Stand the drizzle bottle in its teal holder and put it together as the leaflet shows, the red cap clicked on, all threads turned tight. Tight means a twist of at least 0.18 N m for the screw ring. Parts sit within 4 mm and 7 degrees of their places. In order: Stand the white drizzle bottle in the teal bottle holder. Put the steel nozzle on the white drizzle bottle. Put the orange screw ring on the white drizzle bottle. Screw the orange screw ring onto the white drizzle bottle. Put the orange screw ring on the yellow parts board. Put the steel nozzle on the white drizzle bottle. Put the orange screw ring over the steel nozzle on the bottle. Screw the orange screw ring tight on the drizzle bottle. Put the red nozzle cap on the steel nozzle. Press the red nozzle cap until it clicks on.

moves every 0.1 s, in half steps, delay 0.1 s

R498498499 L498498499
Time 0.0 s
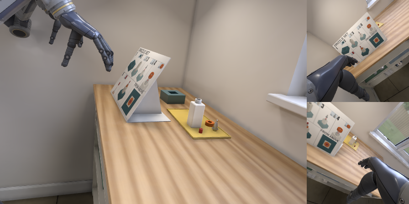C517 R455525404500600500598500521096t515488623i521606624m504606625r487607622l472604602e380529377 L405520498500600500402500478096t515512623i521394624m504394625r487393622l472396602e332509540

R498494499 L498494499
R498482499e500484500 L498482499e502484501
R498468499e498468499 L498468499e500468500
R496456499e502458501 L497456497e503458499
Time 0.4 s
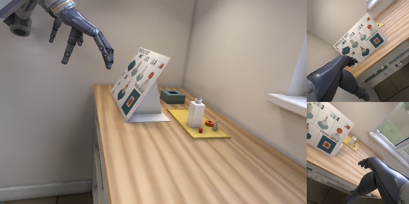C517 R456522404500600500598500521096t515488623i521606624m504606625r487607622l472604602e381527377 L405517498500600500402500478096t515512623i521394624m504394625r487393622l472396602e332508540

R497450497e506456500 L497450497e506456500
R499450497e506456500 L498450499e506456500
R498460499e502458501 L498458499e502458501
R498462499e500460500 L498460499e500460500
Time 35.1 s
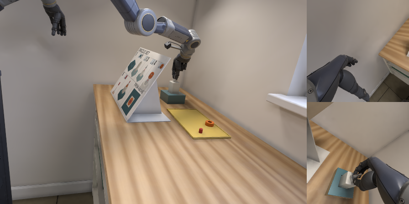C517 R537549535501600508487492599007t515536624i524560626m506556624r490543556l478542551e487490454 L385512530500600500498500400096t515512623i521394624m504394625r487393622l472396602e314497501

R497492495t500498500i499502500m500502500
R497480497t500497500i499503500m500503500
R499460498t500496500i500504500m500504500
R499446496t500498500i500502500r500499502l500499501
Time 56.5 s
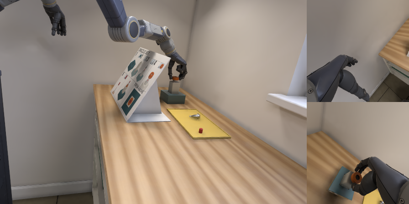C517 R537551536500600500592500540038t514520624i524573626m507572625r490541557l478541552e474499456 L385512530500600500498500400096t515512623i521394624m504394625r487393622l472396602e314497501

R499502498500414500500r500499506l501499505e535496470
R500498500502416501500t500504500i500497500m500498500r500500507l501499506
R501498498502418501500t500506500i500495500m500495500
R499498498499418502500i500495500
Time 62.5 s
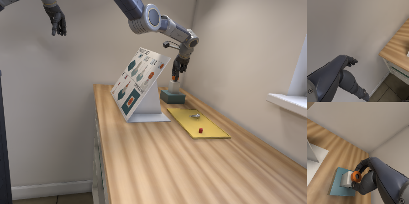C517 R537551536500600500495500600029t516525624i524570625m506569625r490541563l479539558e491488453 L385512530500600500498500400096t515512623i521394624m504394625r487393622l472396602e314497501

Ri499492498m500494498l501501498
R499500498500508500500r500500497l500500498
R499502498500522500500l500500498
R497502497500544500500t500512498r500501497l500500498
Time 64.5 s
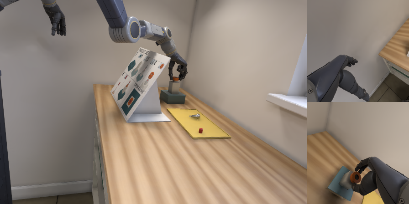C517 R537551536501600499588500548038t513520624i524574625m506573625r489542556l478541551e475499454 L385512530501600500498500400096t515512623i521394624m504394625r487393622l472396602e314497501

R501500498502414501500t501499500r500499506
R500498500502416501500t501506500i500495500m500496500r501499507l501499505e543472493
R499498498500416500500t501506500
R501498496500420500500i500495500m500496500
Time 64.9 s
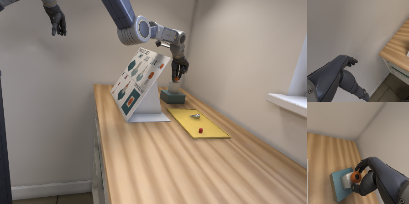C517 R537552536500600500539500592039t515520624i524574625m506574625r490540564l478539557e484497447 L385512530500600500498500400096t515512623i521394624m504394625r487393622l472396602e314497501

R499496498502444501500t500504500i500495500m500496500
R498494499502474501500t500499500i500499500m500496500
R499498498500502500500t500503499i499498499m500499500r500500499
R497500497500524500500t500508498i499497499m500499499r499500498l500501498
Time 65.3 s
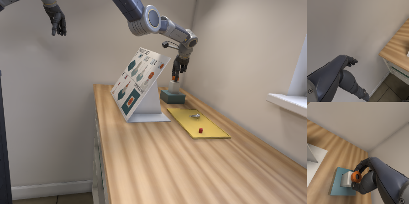C517 R537551536500600500498500600031t516523625i524569626m506569625r491540566l479539560e491489452 L385512530500600500498500400096t515512623i521394624m504394625r487393622l472396602e314497501

R494502498499552502500t500510498i499496499r500500497l501500497e463542484
R496500499500576500500m500498499r500500497l501500497e439552496
R499498498500586500500t502509498i499495499m500496499r500500497l501500497e429544512
R501500498500586500500t502510498i499494499m500495499r500500497
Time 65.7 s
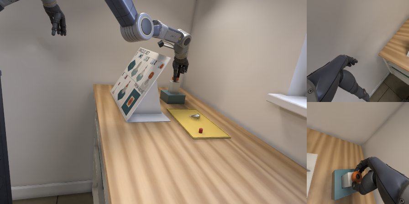C517 R537552536500600500534500594030t514525624i524569625m506570625r490540564l479539557e483497450 L385512530500600500498500400096t515512623i521394624m504394625r487393622l472396602e314497501

R501500498501584498500t502512498i499493499r500500497l500500498
R501500498499584498500r500500497l500500498
R499500498498586499500l500500498
R499500498500590500500t502512497r500501497l500501498
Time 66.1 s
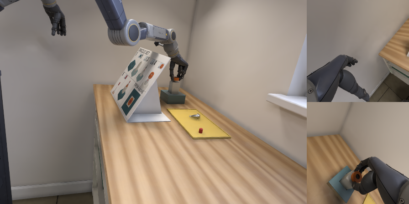C517 R537552536500600500588500548029t514525624i524569626m506569625r491540559l479539554e473499456 L385512530500600500498500400096t515512623i521394624m504394625r487393622l472396602e315497501

R500500500500590500500t502510498i499495499m500496499r500501498
R501498498500564500500t501504499i500498499m500499499r500500501l500500501
R499496496501528498500t500499500i500501500m500501500
R501496496500480500500t500498500i500502500m500502500
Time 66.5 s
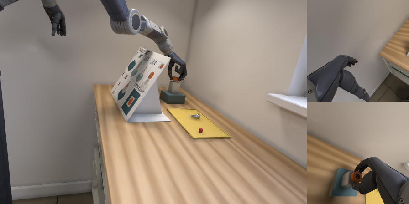C517 R537552536500600500600500498030t514525624i524569626m506569625r491541558l479540552e473490466 L385512530500600500498500400096t515512623i521394624m504394625r487393622l472396602e315497501

R501496496500438500500t500497500i500503500m500503500
R502496494500416500500t500496500i500504500m500504500e509550432
R499496496500404500500t500496500i500504500m500504500r500500502l500500502e538532427
R498498499502402501500r500500504l500499504e550512435
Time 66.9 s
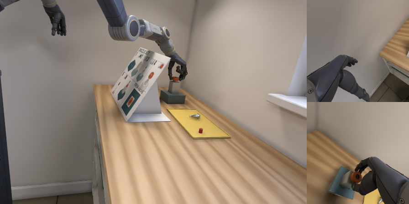C517 R537551536500600500594500534037t514521624i524573625m506573625r491540559l479540554e474498457 L385512530500600500498500400096t515512623i521394624m504394625r487393622l472396602e314497501

R498500499502410501500r500500504
R500498500502418501500t501501500i500499500r499500504l500500504
R500498500502420501500t501505500i500495500m500496500r499500503e542470497
R501498498500418500500i500495500
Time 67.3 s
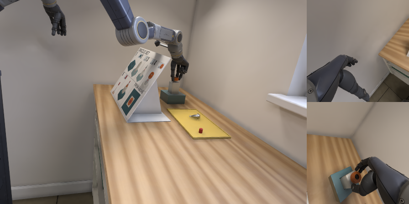C517 R537552536500600499551501586041t514519624i524575626m506575625r490540564l478539558e482499448 L385512530500600500498500400096t515512623i521394624m504394625r487393622l472396602e314497501

R501498496500422500500t500504500i500494500m500496500r500500501
R499496498502446501500t500504500i500495500m500496500
R499496498502476501500t500499500i500499499m500496500
R499498498500504500500t500501500i500498500m500501501
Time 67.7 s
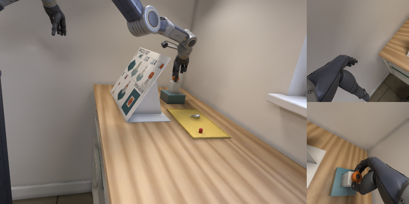C517 R537552536500600500500500600032t515523624i524569626m506570625r490540566l478539560e490489452 L385512530500600500498500400096t515512623i521394624m504394625r487393622l472396602e314497501

R497500497500526500500t500506499i499496499m500499500r500500499l501500499
R494502498500554500500t500512498i499494499m500497499r500500497l501500497e461548484
R496500499500578500500t501510498e435556497
R499498498500586500500t502510498r500500497l501500497e428544514
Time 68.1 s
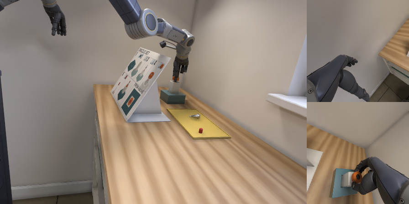C517 R537552536500600500519500598030t514524624i524568625m506570625r490540565l479539558e487494450 L385512530500600500498500400096t515512623i521394624m504394625r487393622l472396602e314497501

R501500496500586500500t502511497i499494498m500496498r500500497
R501500498500586500500t502512497i499493498m500495498l501501498
R501500498499586498500r500500497l500500498
R501500498499586498500l500500498
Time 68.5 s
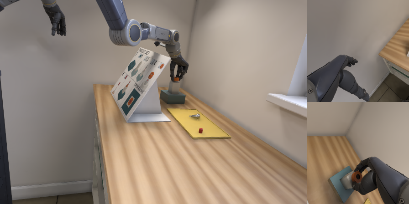C517 R537552536499600500575501566029t515525624i524568625m506569625r490540561l479539555e475501452 L385512530500600500498500400096t515512623i521394624m504394625r487393622l472396602e315497501

R501498498500590500500r500501497l500500498
R501498498500588500500t502509498i499495499m500497499
R499496498501560498500t500503500i500498500m500499500r500500501l500500501
R499496498t500499500i500501500m500501500
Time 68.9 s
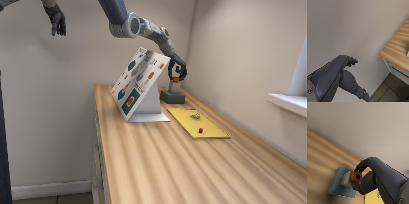C517 R537552536499600500600501506029t515524624i524568625m506569625r490541558l479540553e473492464 L385512530500600500498500400096t515512623i521394624m504394625r487393622l472396602e315497501

R501496498500476500500t500498500i500502500m500502500
R501496496500434500500t500497500i500503500m500503500
R502498492500414500500t500497500i500504500m500504500e512550431
R501496496500408500500e540528428
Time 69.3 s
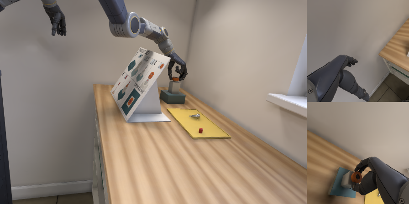C517 R537552536500600500596500528036t514521624i524571625m506573625r490540560l478540554e474498457 L385512530500600500498500400096t515512623i521394624m504394625r487393622l472396602e314497501

R498498499502406501500m500501500e551510439
R498500499502412501500i500501500r500500501l501500501
R498498499502418501500t501501500i499499500r500500504l500500504
R498498499500420500500t501505500i499495500m500495500r500500506l500500505e542470497
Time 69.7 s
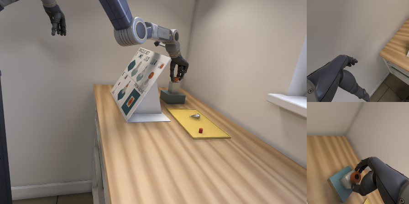C517 R537552536500600500563500577039t514520624i524574625m506574625r490540560l479539554e481500448 L385512530500600500498500400096t515512623i521394624m504394625r487393622l472396602e314497501

R501498498500418500500
R501498496502422501500t500504500i500495500m500495500
R499496498502446501500t500499500i500499500m499500500
R499496498502474501500t499505499i500498499m500499499r500500499
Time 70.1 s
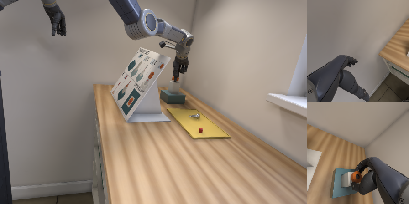C517 R537552536500600500508500600032t516523624i523570626m506570625r490540566l478539559e489491450 L385512530500600500498500400096t515512623i521394624m504394625r487393622l472396602e314497501

R499496498500490500500t500510498i500496499m500497499r500500497l500500498
Rt500513497i499494498m500495498l501500497
Ri499494499r500500497
Ri499493499m500494499r500500497l501501498
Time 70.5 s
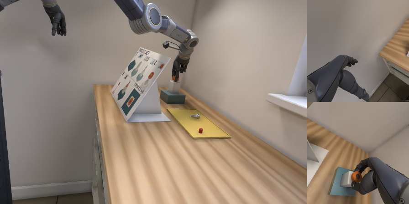C517 R537552536500600500496500600029t516525624i523569625m506570625r490540563l479540557e491488453 L385512530500600500498500400096t515512623i521394624m504394625r487393622l472396602e314497501

R499498498500502500500m500494499r500500497l500500498
R499500498500514500500r500500497l500500498
R497502497500530500500r500500497l500500498
R495502497500554500500e461550482
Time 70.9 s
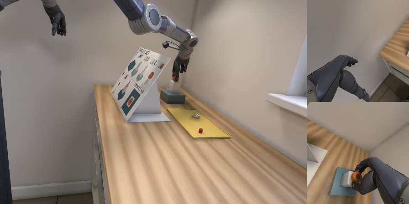C517 R538552536500600500500500600029t515525624i523568625m506569625r490540560l479540555e491489452 L385512530500600500498500400096t515512623i521394624m504394625r487393622l472396602e314497501

R496500499500578500500i500495499r500501498l500501498e435556497
R498500499500586500500e426542516
R499500498500586500500e438524525
R499500498500584500500r499501499l500501499
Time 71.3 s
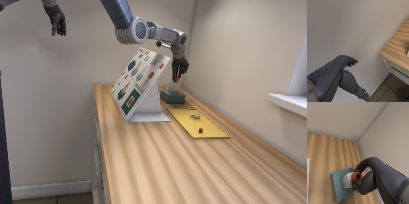C517 R537552536500600500557500582029t514525624i524568625m506569625r491541557l479541552e475501452 L385512530500600500498500400096t515512623i521394624m504394625r487393622l472396602e315497501

R499500498498586499500
R499500498498588499500
R501500498500590500500t502512498r500502499l500500499
R501500498500588500500t502509499i499496499m500496499r500501499
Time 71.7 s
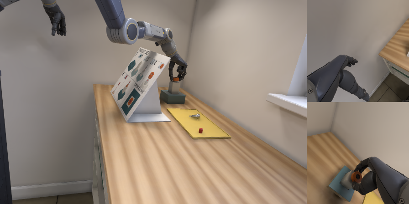C517 R537552536499600500595500530029t514525624i524568625m506569625r490541556l478542551e472496461 L385512530500600500498500400096t515512623i521394624m504394625r487393622l472396602e315497501

R499498498501560498500t500503500i500499500m500499500r500499500l501500500
Rt500499500i500501500m500501500l500500501
R499498496499474502500t500498499i500502500m500502500
R499498496499434502500t500497500i500504500m500503500
